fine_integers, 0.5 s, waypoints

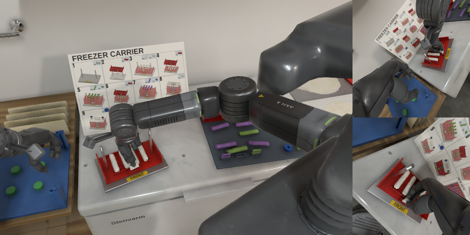R 496 66 55, -36 -9 -93, 93 -10 -35, 0, tips 15 40 124, 24 54 125, 6 54 125, -10 42 56, -22 42 51. L 514 282 192, 0 0 -100, -68 73 -1, 31, tips 15 -24 124, 23 -70 125, 6 -70 125, -10 -40 66, -21 -39 60. Base. Camera -43 246 782, 61 -39 -69, -54 -84 0
49607,6608,5490,-21577,-19765,4946,0,1534,4012,12403,2352,5442,12493,646,5402,12524,-1007,4219,5610,-2201,4216,5088,51443,28220,19222,-11550,29214,-84,3115,1525,-2387,12404,2323,-6967,12485,598,-7036,12485,-958,-4045,6634,-2118,-3941,6007,0,0,0

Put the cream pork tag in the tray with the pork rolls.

49772,6669,5078,-21634,-19711,4924,0,1711,5434,11852,2253,4802,12262,572,4637,12150,-1018,4239,5599,-2165,4217,5075,51446,28218,19253,-11548,29207,-72,3147,1537,-2353,12410,2321,-6987,12489,596,-7049,12486,-960,-4042,6552,-2101,-3943,6019,-7,18,2
